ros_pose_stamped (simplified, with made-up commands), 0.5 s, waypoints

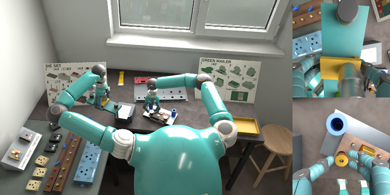R 524 39 815, 0 0 -100, -10 -99 0, 28, tips 0 -23 145, 12 22 146, -12 22 147. L 455 334 989, 0 0 -100, 84 -54 0, 65, tips 0 41 145, 12 -41 146, -12 -41 146. Base. Camera -542 209 1979, 71 -9 -69, -12 -99 1
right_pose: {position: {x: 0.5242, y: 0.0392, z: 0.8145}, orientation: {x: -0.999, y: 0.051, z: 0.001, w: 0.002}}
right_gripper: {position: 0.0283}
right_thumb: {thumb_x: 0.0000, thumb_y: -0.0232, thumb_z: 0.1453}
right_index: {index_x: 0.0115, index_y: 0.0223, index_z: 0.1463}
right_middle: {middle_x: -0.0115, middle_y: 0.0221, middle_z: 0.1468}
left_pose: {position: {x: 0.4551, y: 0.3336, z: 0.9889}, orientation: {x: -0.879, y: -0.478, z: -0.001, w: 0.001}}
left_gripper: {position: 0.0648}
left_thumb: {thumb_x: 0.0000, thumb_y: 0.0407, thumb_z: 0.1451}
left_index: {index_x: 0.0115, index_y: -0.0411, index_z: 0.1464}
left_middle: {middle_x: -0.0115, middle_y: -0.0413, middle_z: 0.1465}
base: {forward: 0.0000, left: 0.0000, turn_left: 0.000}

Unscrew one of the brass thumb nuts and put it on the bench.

right_pose: {position: {x: 0.5221, y: 0.0394, z: 0.8151}, orientation: {x: -0.988, y: -0.155, z: 0.004, w: 0.000}}
right_gripper: {position: 0.0047}
right_thumb: {thumb_x: 0.0000, thumb_y: -0.0196, thumb_z: 0.1459}
right_index: {index_x: 0.0115, index_y: 0.0135, index_z: 0.1469}
right_middle: {middle_x: -0.0115, middle_y: 0.0168, middle_z: 0.1469}
left_pose: {position: {x: 0.4546, y: 0.3332, z: 0.9937}, orientation: {x: -0.879, y: -0.478, z: -0.002, w: 0.000}}
left_gripper: {position: 0.0500}
left_thumb: {thumb_x: 0.0000, thumb_y: -0.0060, thumb_z: 0.1262}
left_index: {index_x: 0.0115, index_y: -0.0011, index_z: 0.1354}
left_middle: {middle_x: -0.0115, middle_y: -0.0003, middle_z: 0.1345}
base: {forward: 0.0000, left: -0.0002, turn_left: 0.000}
